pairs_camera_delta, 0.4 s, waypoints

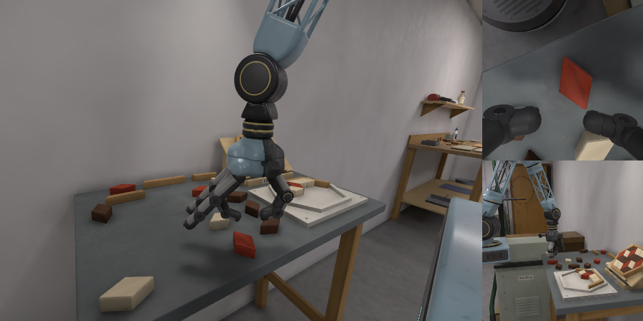R 19 123 471, -7 97 25, -98 -2 -20, 40, tips 0 -33 158, 30 124 157, 0 30 160, -30 123 159. Base. Camera 295, 7 -97 -24

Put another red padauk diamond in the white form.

position x=-11 y=+9 z=-17 rotation rx=-0.3 ry=+3.9 rz=+1.5 grip=+1 thumb thumb_x=+0 thumb_y=+0 thumb_z=+0 index index_x=+0 index_y=+0 index_z=+0 middle middle_x=+0 middle_y=+0 middle_z=+0 ring ring_x=+0 ring_y=+3 ring_z=-3 | base forward=+0 left=+0 turn_left=+0.0
